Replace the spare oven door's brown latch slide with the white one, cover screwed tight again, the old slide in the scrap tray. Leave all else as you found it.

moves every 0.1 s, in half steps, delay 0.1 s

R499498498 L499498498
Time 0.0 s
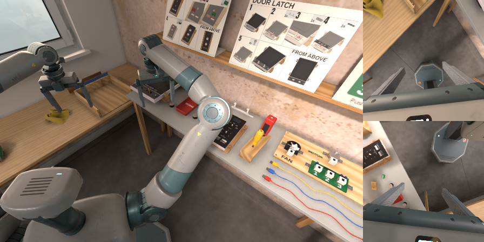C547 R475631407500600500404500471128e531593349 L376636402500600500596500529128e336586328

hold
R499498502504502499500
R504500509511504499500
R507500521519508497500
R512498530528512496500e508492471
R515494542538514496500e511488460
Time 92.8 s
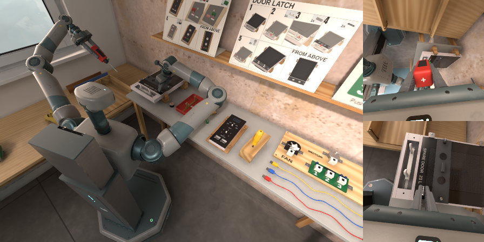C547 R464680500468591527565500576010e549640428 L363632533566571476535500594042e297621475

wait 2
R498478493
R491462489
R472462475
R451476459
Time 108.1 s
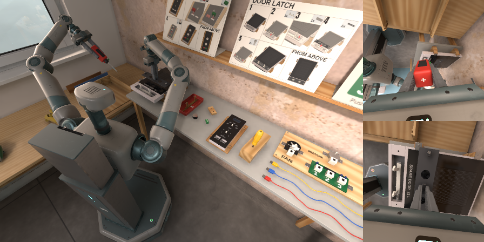C547 R454669520500600500565500576011e502625454 L363632533566571476535500594042e297621475

R413492394
R413496396
R439498422
R467498455
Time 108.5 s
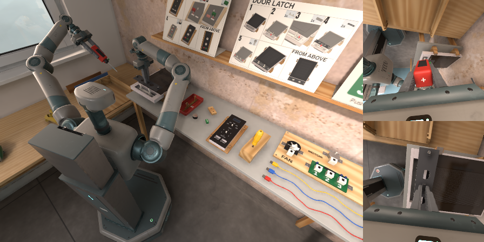C547 R440667505501600501565499576011e503619451 L363632533566571476535500594042e297621475

hold
hold
hold
hold
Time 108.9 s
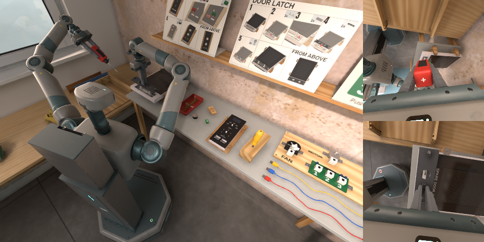C547 R438667501500600500565500576011e503618450 L363632533566571476535500594042e297621475

R499506496
R497516497502498501500
R497530497
R499538498
R501542498
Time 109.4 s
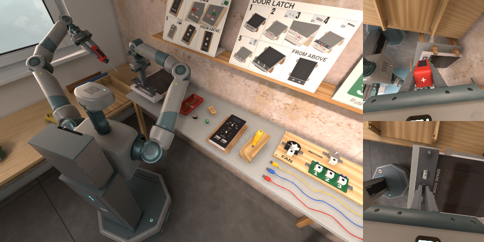C547 R437670501500600500564500577011e504620450 L363632533566571476535500594042e297621475

R503542497
R501536496
R501526496
R501518498
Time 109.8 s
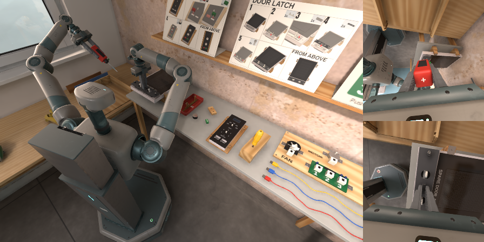C547 R437677501500600500564500577011e506623452 L363632533566571476535500594042e297621475

R501512498
hold
R501502496
hold
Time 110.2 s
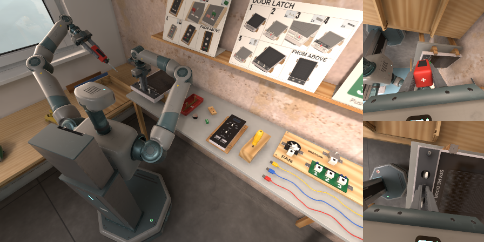C547 R437680501500600500564500576011e506624452 L363632533566571476535500594042e297621475

hold
R501500498500500500524
hold
hold
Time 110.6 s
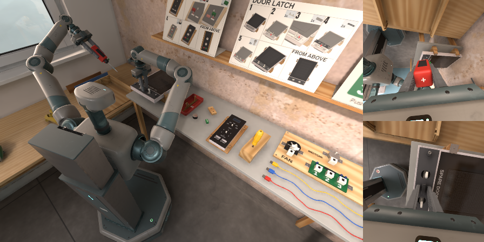C547 R437680501500600500564500576035e506624452 L363632533566571476535500594042e297621475

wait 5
R503496497
hold
hold
R501498496
hold
hold
R501454496502500501500
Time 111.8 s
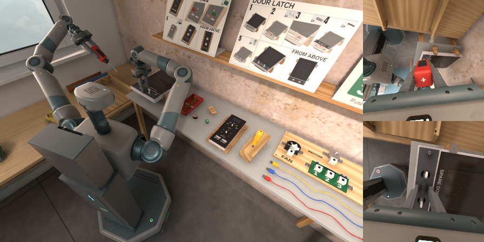C547 R437680501500600500564500576035e506624452 L363632533566571476535500594042e297621475

R501412496503498503508 L508496492
R502392492511494513500 L541496472
R504400487517488521507 L579494449
R508414486523484529500e566486458 L610494433e497486487
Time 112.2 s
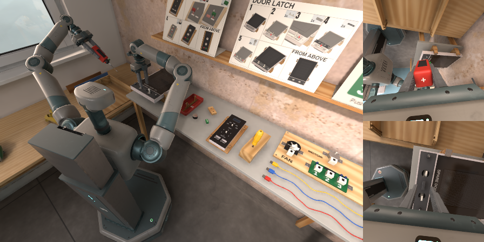C547 R437668501496600503563500578050e506620450 L366632531566571476534500594042e297621475

R509420484526480534508 L625492427e503480488
R507424483527480537500 L628492424e511476491
R505426481525480538507 L628494424e518476497
R505426481524480540500 L628494424e525472499
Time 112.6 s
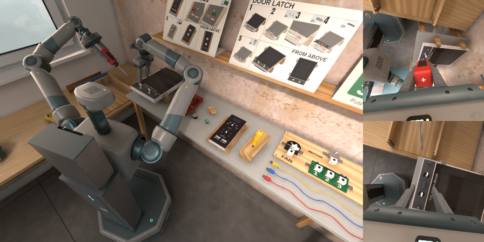C547 R438655499477596516554499584065e518618443 L386632520566571476535500594042e296618472

R505424481522480541508 L627494426e533470501
R506424479522480541500 L628494424e541466503
R506424479522480541507 L628494424e548464505
R507422477519480543500 L628494424e555460505
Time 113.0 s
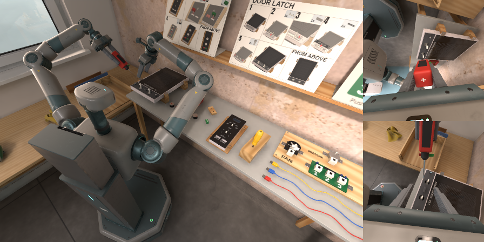C547 R439643496454586523545500590080e530623437 L407632509566571476534500594042e301613472

R507426477518480540500 L620494428e557460504
R505444483512486530500 L587496448
L548496470
hold
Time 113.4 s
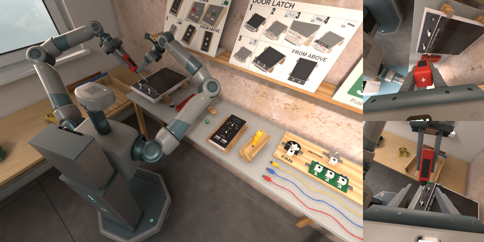C547 R440632493435572525536500593080e539630434 L425631499566571476535500594042e309606472

hold
hold
hold
hold
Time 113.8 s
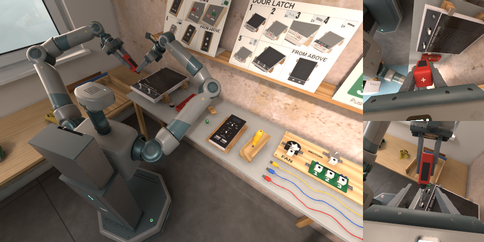C547 R439632493434571525535500594080e540631434 L425631498566571476535500594042e310606472

hold
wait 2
R484516504
R469536508
R455552512
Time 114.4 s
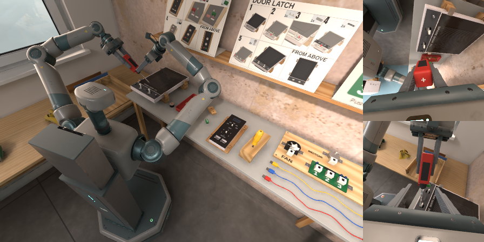C547 R439632493434571525535500594080e540631434 L425631498566571476535500594042e310606472

R453552512
R460540501
R472524488 L499496498
R480510474
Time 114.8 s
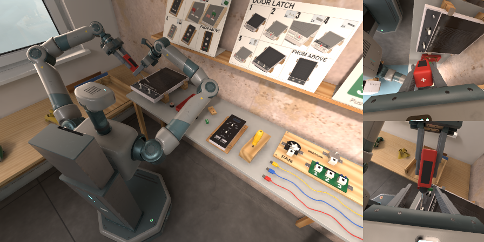C547 R432640495434571525535500594080e538634438 L425631498566571476535500594042e310606472

R486502469
hold
hold
R503498505
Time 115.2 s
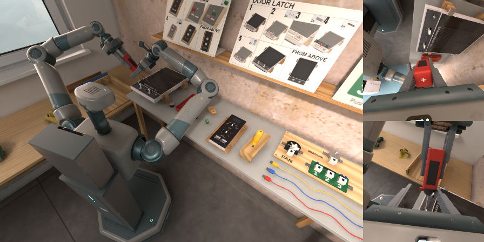C547 R429642492434571525535500594080e538634437 L425631498566571475535500594042e310606472

R508498517
R508498517
hold
hold
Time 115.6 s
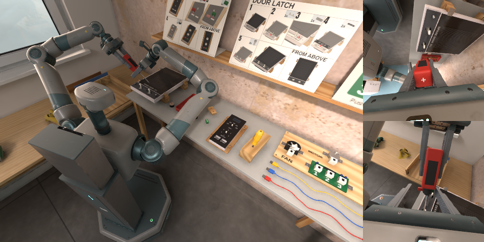C547 R430642494434571525535500594080e538635438 L425631498566571476534500594042e310606472

L501496496
R501498498
hold
R517482492 L512500493502500507500
R545454480 L532504482507500519500
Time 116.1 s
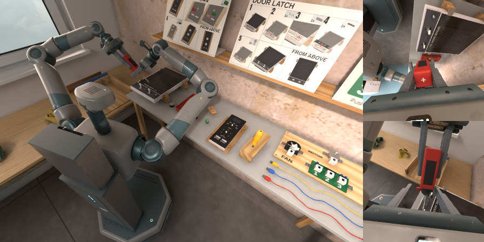C547 R430642494434571525535500594080e538635438 L425631498566571476535500594042e310606472

R575438461 L554508472512500532500
R599444443 L568508465516500540500e619422477
R609464431 L570508464517500542500e631420470
R611478423 L570508466517500542500
